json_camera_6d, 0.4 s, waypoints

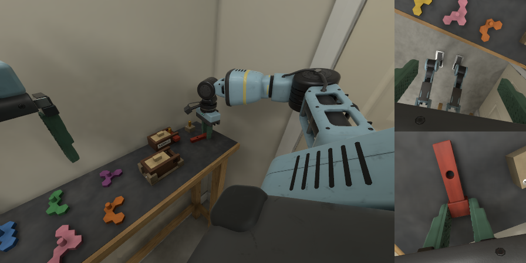R 42 12 666, -1 83 56, -52 -48 71, 25. L -217 57 171, 0 83 55, 58 -45 68, 110. Base. Camera 393, 0 -83 -55
{"right": {"position": [0.042, 0.012, 0.666], "rotation": [-0.856, 0.283, -0.432, -0.516, -0.481, 0.709], "gripper": 0.025}, "left": {"position": [-0.217, 0.057, 0.171], "rotation": [-0.811, -0.324, 0.487, 0.585, -0.449, 0.676], "gripper": 0.110}, "base": [0.000, 0.000, 0.000]}

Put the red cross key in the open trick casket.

{"right": {"position": [0.042, 0.006, 0.652], "rotation": [-0.880, 0.260, -0.397, -0.475, -0.494, 0.728], "gripper": 0.013}, "left": {"position": [-0.217, 0.057, 0.171], "rotation": [-0.811, -0.324, 0.487, 0.584, -0.449, 0.676], "gripper": 0.110}, "base": [0.000, -0.001, 0.000]}
